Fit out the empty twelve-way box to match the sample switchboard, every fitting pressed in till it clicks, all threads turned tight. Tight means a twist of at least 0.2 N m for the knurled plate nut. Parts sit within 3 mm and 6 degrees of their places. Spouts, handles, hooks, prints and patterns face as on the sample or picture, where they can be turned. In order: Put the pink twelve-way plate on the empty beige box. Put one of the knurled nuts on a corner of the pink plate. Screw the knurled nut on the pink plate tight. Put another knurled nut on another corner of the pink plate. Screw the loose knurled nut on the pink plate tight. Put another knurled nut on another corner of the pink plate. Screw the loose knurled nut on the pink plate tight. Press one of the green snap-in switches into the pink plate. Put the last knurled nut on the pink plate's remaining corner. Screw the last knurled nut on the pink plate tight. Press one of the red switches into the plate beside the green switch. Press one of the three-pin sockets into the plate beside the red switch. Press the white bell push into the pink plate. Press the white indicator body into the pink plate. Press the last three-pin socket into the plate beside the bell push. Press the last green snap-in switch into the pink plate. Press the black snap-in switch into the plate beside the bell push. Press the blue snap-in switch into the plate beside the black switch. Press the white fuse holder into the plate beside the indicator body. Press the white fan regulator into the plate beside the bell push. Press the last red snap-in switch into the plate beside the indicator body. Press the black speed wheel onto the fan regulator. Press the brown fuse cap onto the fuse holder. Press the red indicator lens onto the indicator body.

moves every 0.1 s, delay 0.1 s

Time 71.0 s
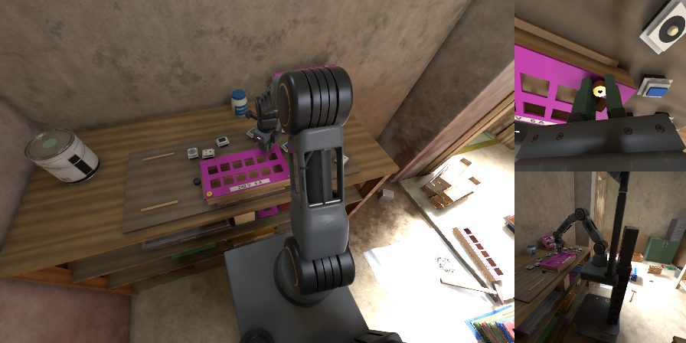C555 R508651382501600500571499570017e518550316

R500502500499556501500
R500502500500556501500
R501502500500556501500
R501502500499556501500
R501502500500557501500
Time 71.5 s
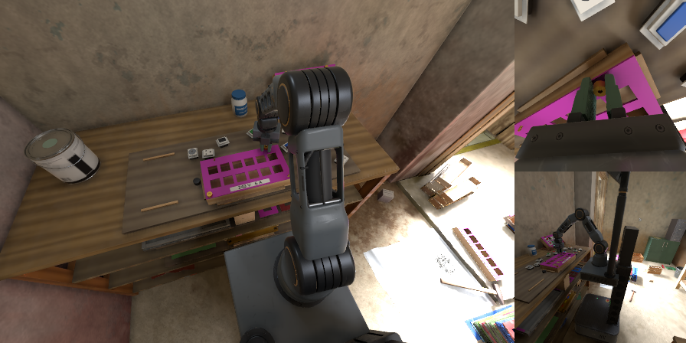C555 R508651382501600500596499473017e519550316

R501502500500557501500
R501502500500557501500
R501502500500556501500
R501502500500556501500
R501502500500556501500
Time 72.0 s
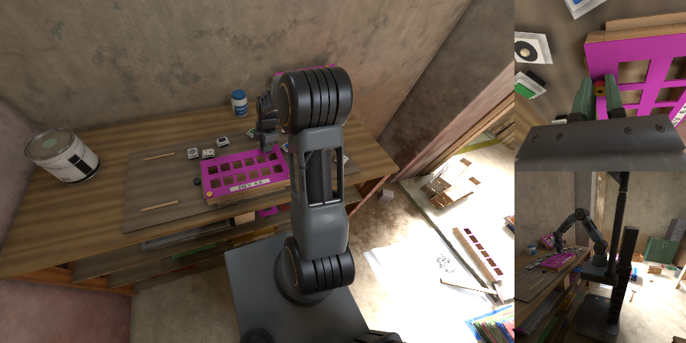C555 R508651382500600499524499403017e519550317

R500502500500557501500
R500502500500556501500
R501502500500556500500
R501502500500557500500
R501502500500553500500
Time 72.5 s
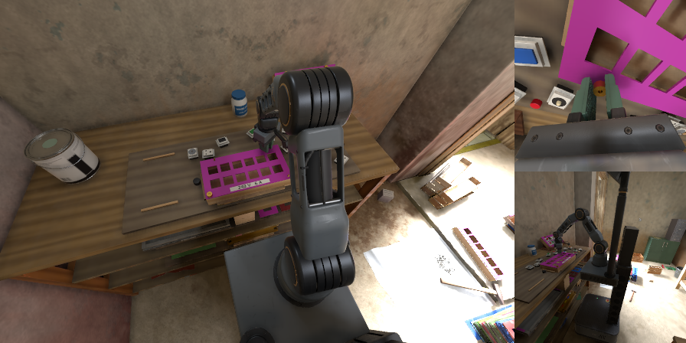C555 R508652382500600500428500431017e519550317

R500502500500533500500
hold
hold
hold
R500502499500501500510
R500502499500501500507
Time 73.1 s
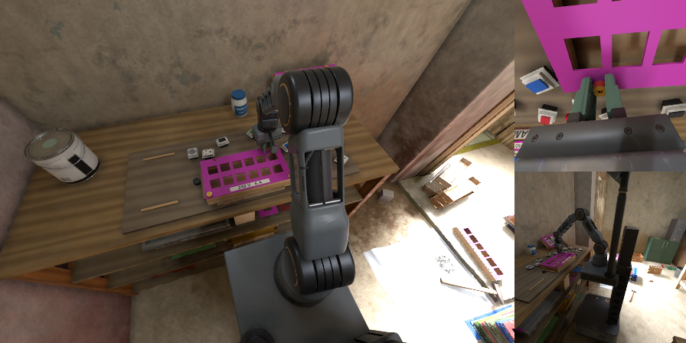C555 R508652382500600500407500464017e519550316

hold
hold
hold
hold
R500499501500487500500
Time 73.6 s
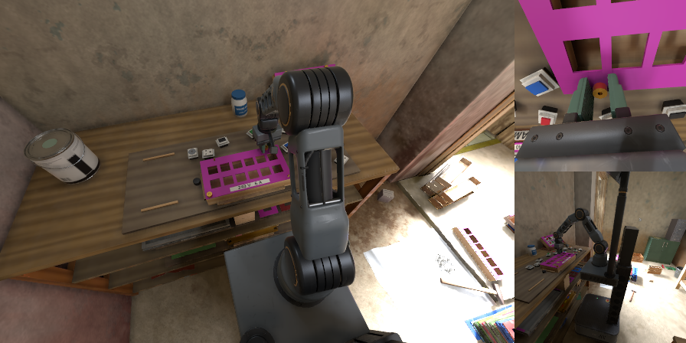C555 R508652382500600500406500465024e519550316

R500499501500464500500
R501499501501448500500
R500499500501443501500
R500499500500442500500
R500499500500442500500
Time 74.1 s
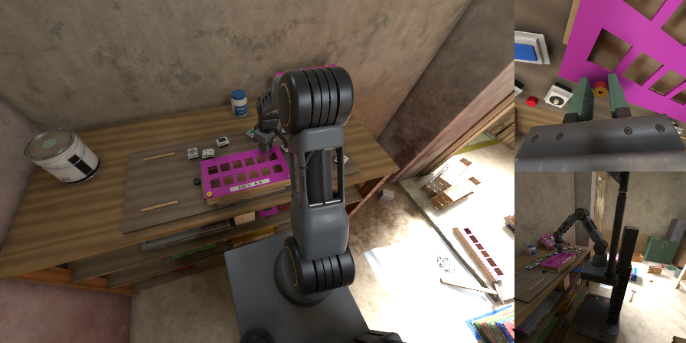C555 R508652382499600500449500414024e519550316

R500500500500442500500
R500500500500442500500
R500500500500443500500
R500500500500443500500
R500500500500443500500
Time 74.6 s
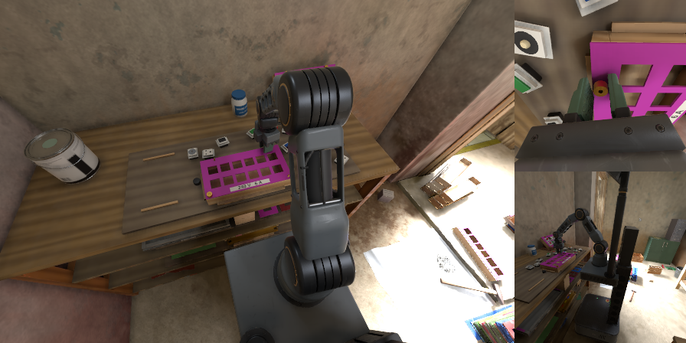C555 R508652382500600499554500416024e519550316

R500500500500442500500
R500500500500442500500
R500500500500442500500
R500500500500442500500
R500500500500443500500
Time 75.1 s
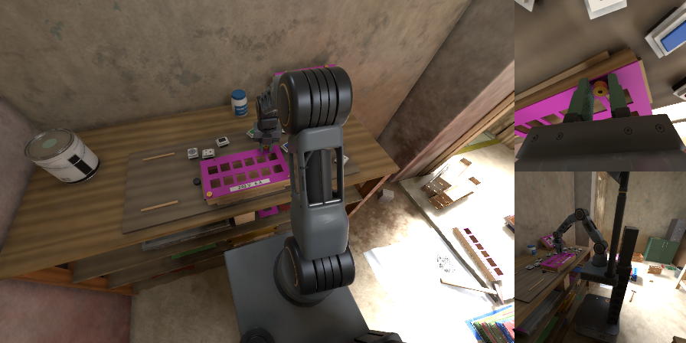C555 R508651382501600499600499509024e518550317

R500500500500443500500
R500500500500442500500
R500500500500442501500
R500500500500442501500
R500500500501443500500
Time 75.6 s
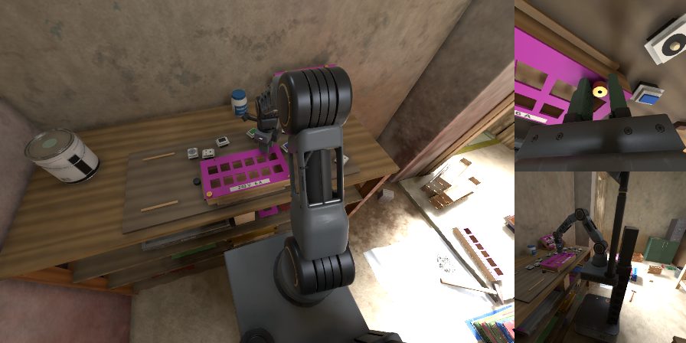C555 R508652382501600500539500592024e518550317

R500500500501443500500
R500500500500442500500
R500500500500442500500
R500500500501455500476
R500500500501479500500
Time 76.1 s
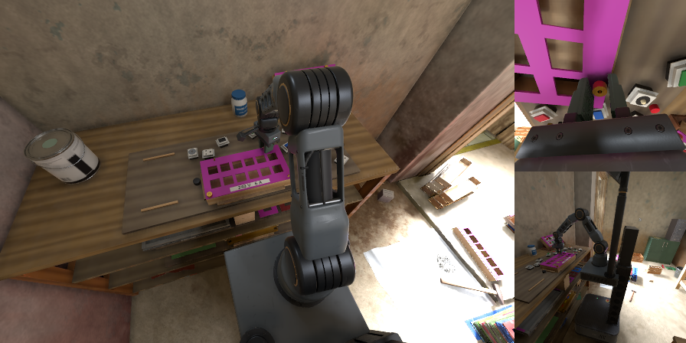C555 R508652382500600500436500577024e518550316

R500500500500495500500
hold
hold
hold
R500500500500513500500
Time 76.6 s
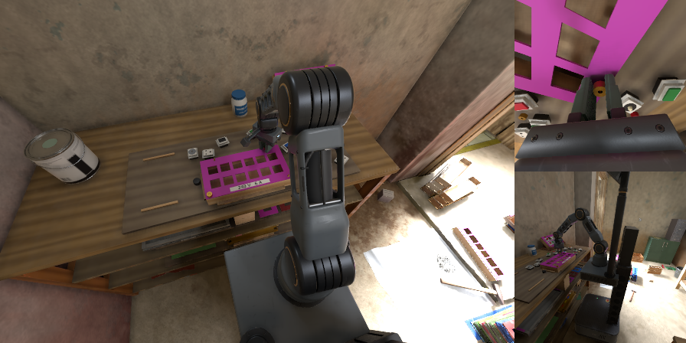C555 R508652382500600501423500564017e518550316

R500500500500536500500
R500500500499552500500
R500500500499557500500
R500500500500558500500
R500500500500558500500
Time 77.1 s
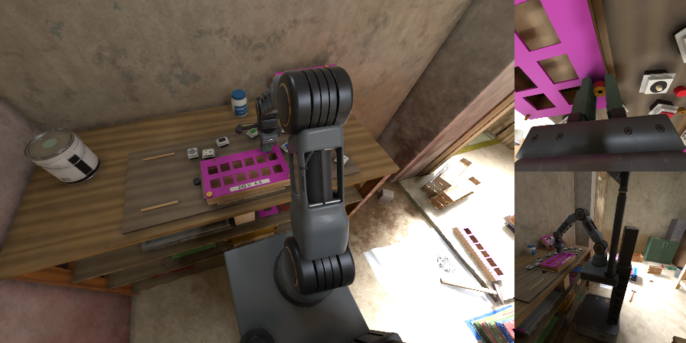C555 R508652382501600501491499600017e518550316

R500500500499558501500
R500500500499558501500
R500500500499558501500
R500500500500558501500
R500500500500558501500
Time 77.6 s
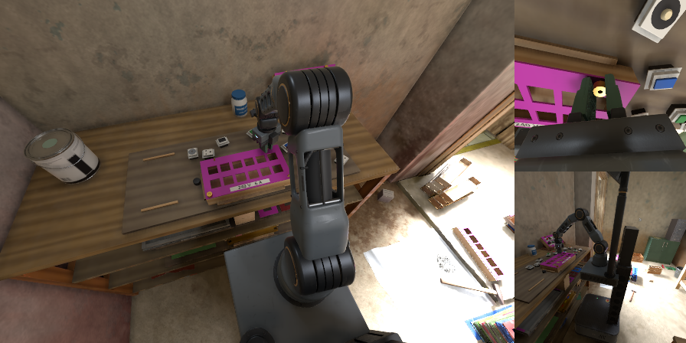C555 R508652382501600500584499554017e518550316

R500500500500558501500
R500500500500558501500
R500500500500558501500
R500500500500557501500
R500500500500558501500
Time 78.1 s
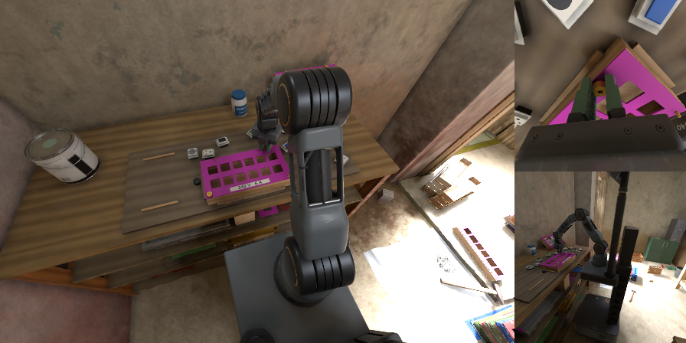C555 R508652382501600499586499449017e518550317

R500500500500558501500
R500500500500558501500
R500500500500558501500
R500500500500557500500
R500500500500557500500
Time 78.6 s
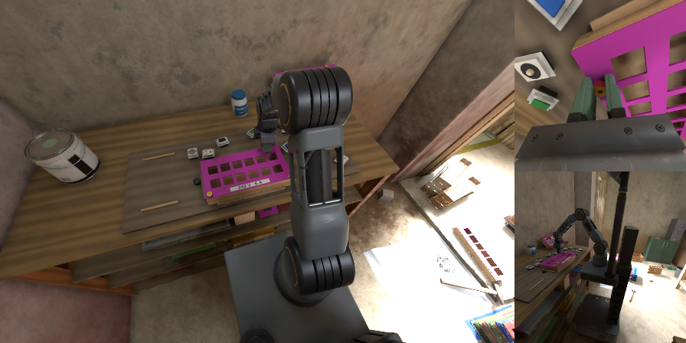C555 R508652382500600499495499400017e519550317

R500500500500558500500
R500500500500558500500
R500500500500558500500
R500500500500545500500
R500500500500522500500
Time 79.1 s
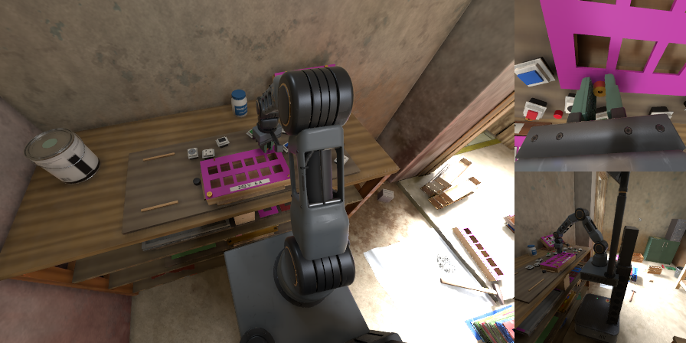C555 R508652382500600500410500456017e519550316

hold
hold
R500500500500500500510
R500500500500500500507
hold
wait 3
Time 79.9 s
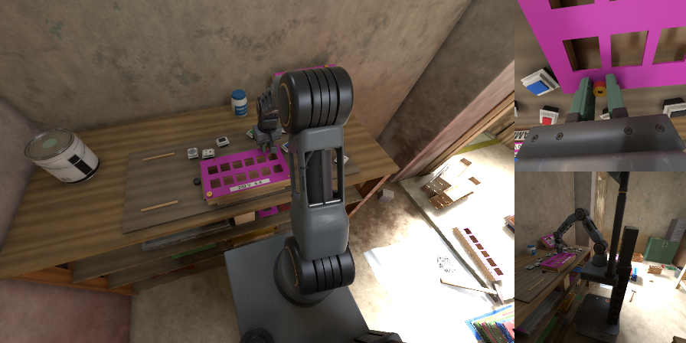C555 R508652382500600500406500466024e519550316

R500500500500496500500
R500500500500476500500
R500500500500454500500
R500500500500444500500
R500500500500443500500
